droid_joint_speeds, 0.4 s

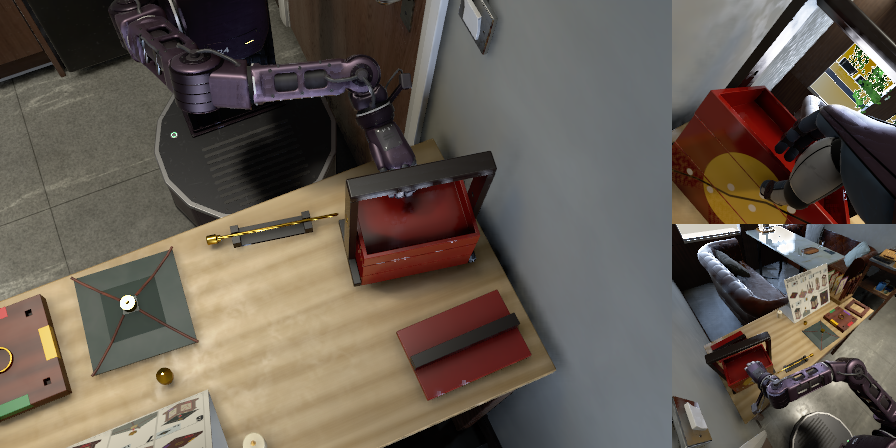R joints 118 -5 -98 71 65 -73 79, 585 164 135, 32 3 -95, 94 6 33, 30, tips 13 18 104, 18 60 105, 4 60 105, -10 61 102, -23 63 92. Torso joints 410. Base. Camera 1064 -157 1301, -36 14 -92, 38 92 0

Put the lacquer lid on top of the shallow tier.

[0.10, 0.03, 0.13, -0.09, 0.12, -0.08, -0.18, 0.64, 0.000, 0.000, 0.000, 0.000, 0.000, 0.000, 0.000, 0.000, 0.000, 0.000, 0.000, 0.000, 0.000, 0.000, 0.000, 0.000, 0.000, 0.000, 0.000]
